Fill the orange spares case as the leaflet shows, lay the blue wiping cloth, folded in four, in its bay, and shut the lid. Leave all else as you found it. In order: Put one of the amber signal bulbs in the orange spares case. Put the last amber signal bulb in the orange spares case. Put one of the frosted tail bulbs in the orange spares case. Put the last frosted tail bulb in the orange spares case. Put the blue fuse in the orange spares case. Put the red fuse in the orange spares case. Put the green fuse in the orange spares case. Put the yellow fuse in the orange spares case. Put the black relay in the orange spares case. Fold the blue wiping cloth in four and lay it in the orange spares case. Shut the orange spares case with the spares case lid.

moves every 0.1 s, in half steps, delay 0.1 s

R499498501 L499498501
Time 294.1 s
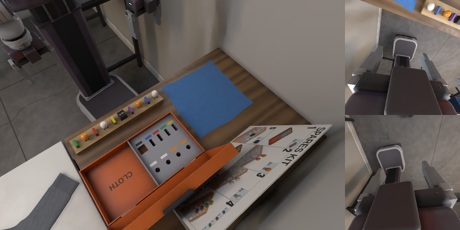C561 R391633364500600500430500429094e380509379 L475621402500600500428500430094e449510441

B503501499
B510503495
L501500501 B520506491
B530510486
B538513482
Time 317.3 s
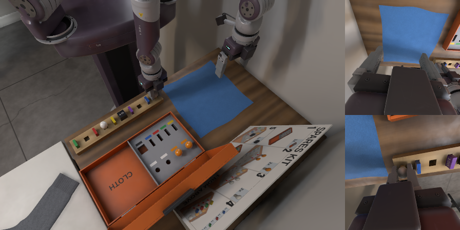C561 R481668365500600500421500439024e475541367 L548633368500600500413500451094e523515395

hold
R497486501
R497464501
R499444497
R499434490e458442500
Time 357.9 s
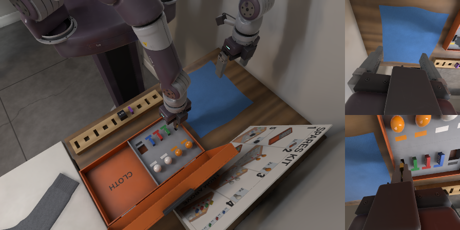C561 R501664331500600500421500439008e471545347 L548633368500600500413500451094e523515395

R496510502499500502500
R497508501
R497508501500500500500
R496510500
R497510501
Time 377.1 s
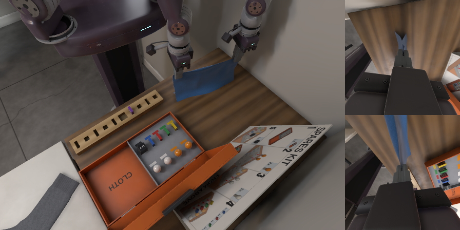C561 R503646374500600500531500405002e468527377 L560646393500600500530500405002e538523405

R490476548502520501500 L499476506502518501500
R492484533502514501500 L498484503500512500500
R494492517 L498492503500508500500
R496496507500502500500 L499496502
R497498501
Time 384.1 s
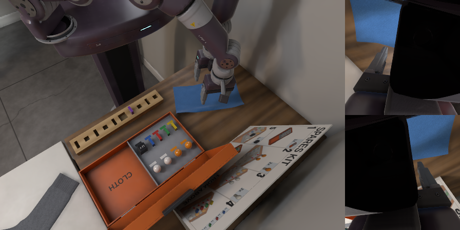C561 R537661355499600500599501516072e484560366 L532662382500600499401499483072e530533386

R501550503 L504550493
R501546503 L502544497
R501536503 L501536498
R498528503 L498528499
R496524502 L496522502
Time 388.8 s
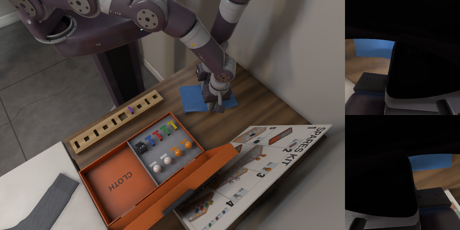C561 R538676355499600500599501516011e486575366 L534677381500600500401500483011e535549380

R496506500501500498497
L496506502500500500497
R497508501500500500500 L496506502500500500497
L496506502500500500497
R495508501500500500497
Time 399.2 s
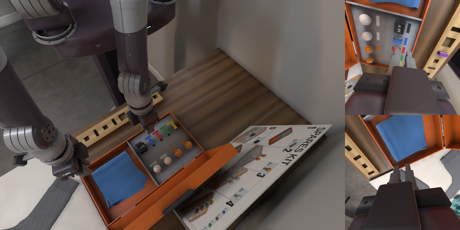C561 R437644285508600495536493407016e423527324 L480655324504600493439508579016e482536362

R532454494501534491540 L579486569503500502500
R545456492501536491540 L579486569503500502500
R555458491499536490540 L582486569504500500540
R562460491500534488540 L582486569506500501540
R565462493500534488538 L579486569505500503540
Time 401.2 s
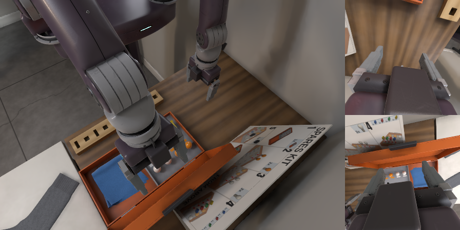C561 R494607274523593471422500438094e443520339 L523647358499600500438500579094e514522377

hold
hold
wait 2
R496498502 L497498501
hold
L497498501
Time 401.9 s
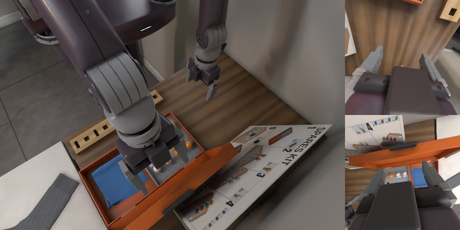C561 R494607274523593471422500438094e443520339 L522647358499600500438500579094e514522377

R497498501500502500500
hold
R503502495498500499500
R514508478497500498500
R523516462495500497500
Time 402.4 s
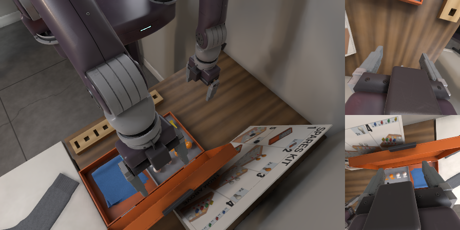C561 R495607273523593471421500438094e443520338 L522647358499600500438500579094e514522377

R529522452495500497500
R528524454495500497500
R521524466495500497500
R512524479
R507524488
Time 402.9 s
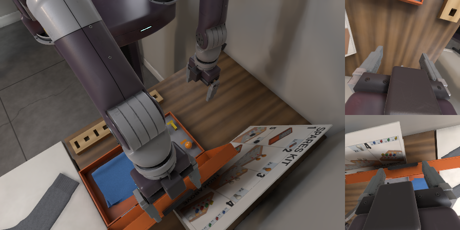C561 R501614262525591468421500438094e448530331 L522647358499600500438500579094e514522377

R504520493
R502510497
hold
hold
R498498503498500499495
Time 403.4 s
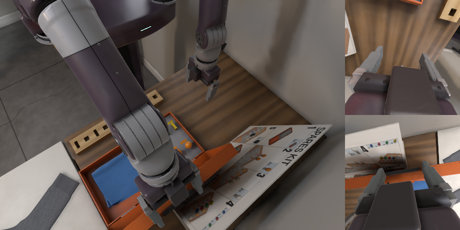C561 R503618260525591467421500438094e450534329 L522647358499600500438500579094e514522377

hold
R499498502500500500495
hold
R499498502500500500495
hold
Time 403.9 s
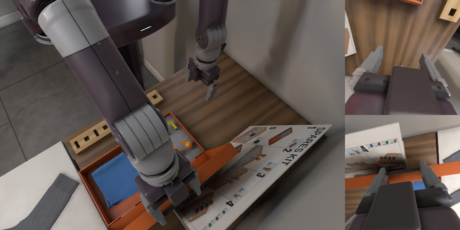C561 R503618260526591467421500438080e450534329 L522647358499600500438500579094e514522377

R499496502500500500495
hold
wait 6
R492492509
R483488520
R475482534
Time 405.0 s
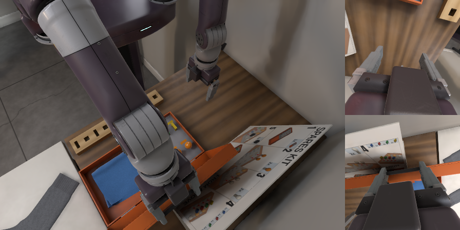C561 R502618261526591467421500438080e449533329 L522647358499600500438500579094e514522377

R467482543503500502500
R460482551
R456486557503500502500
R449488565503500502500
R445494572505500503500
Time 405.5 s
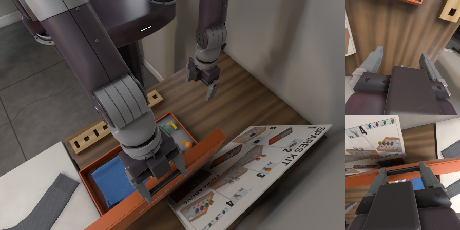C561 R494614272526591467421500439080e444522337 L522647358499600500438500579094e514522377

R443502575
R443510575505500503500
R445518574e482472522 Le500502500
R447524571505500503500
R450532570
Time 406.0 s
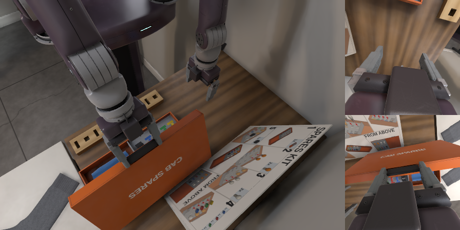C561 R479616290524592468421500438080e437512346 L522647358499600500438500579094e514522377

R450540568500500500500
R454548564494500494500
R458554561489500491500
R464558555488500488500
R469558547488498488500
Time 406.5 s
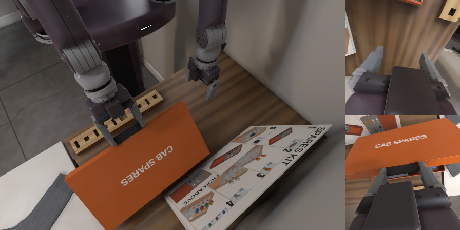C561 R467628307528589464421500439080e436512348 L522647358499600500438500579094e514523377

R473558540488498488500
R476560535487498487500
R480558532487498487500
R483554527487498487500
R488552523487498487500
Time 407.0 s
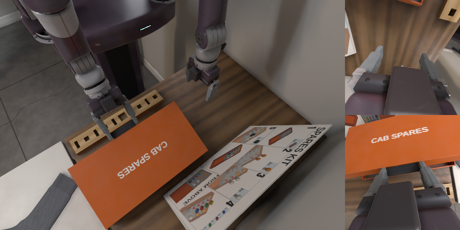C561 R460644316537579452421500439080e444530338 L522647358499600500438500579094e514523377

R490548520488498488500
R492540516492498490500
R493534515494498491500
R497528512495498492500
R497524512496498495500
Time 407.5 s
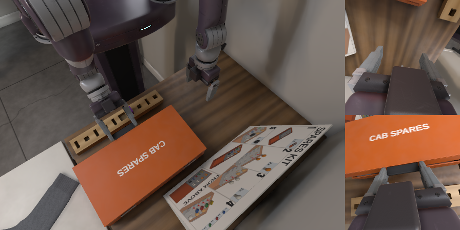C561 R458656320545568442421500439080e449554332 L522647358499600500438500579094e514523377

R498514511
R499508509501498498500
hold
hold
hold
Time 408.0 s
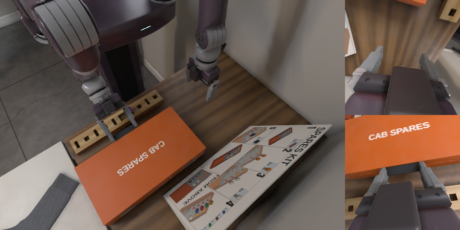C561 R457660320546565440421500439080e450561331 L522647358499600500438500579094e514522377

R499504509504496500500
R499508509508494502500
R500510512510494503500
R501510510510496503500
R501510510
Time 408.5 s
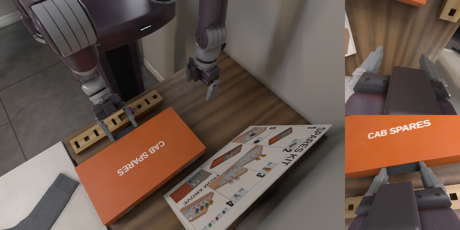C561 R457661321546568442421501439080e450560331 L522647358499600500438500579094e514522377

hold
hold
R501496503500500500500
hold
hold
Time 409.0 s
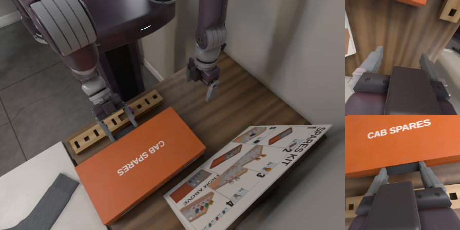C561 R457661321545568443421501439080e450560331 L522647358499600500438500579094e514523377

hold
R499496502
hold
hold
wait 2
R499500502500500500514
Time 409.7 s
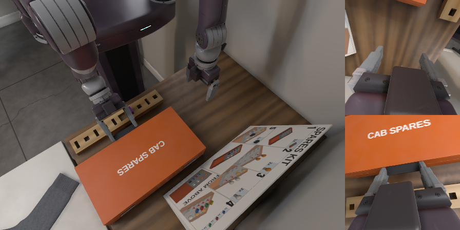C561 R457660321545568443421501439080e450559331 L522647358499600500438500579094e514523377

hold
hold
hold
R499494506502498501500
R498486511504496500500
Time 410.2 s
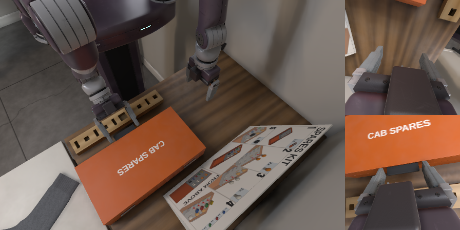C561 R457661321545569443421501439094e450559331 L522647358499600500438500579094e514523377

R497472510504496500500
R496460507503498502500
R498446503506500506500
R499430502513500510500
R500422500514500511500
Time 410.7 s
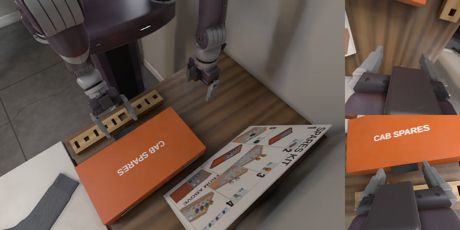C561 R457652322545572447422502437094e447547333 L522647358499600500438500579094e514523377

R500426500514500511500e451376561
R499440502513500510500e449402568
R499454502509500508500e456432557
R499470502506500506500e471460536
R500486500e487482518
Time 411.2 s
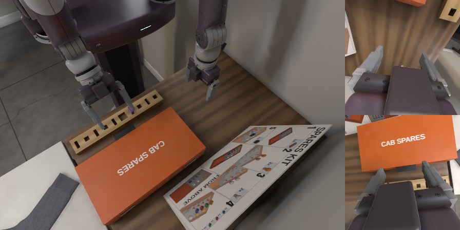C561 R457635323538581456422502437094e436519347 L522647358499600500438500579094e514523377

hold
hold
R499498502
hold
hold
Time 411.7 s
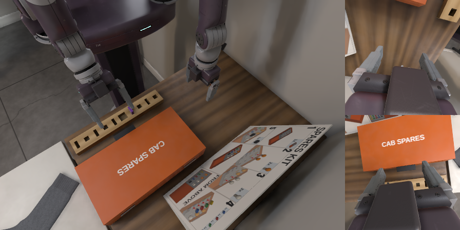C561 R457634322537582457422502437094e434517349 L522647358499600500438500579094e514523378

R499500502
hold
R499500502
hold
hold
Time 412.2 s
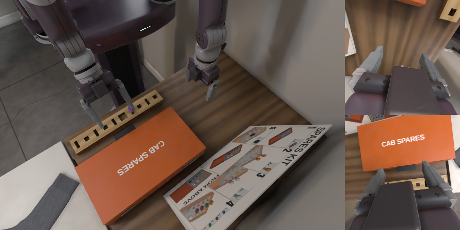C561 R457634322537582457422502437094e434517349 L522647358499600500438500579094e514523378

hold
hold
hold
hold
hold
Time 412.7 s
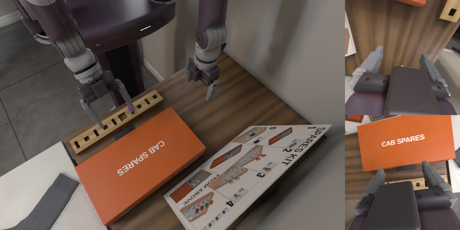C561 R457634322537582457422502437094e434517349 L522647358499600500438500579094e514523378

hold
hold
hold
hold
hold
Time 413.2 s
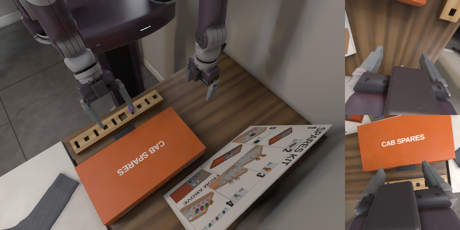C561 R457634322537582457422502437094e434517349 L522647358499600500438500579094e514523378

done
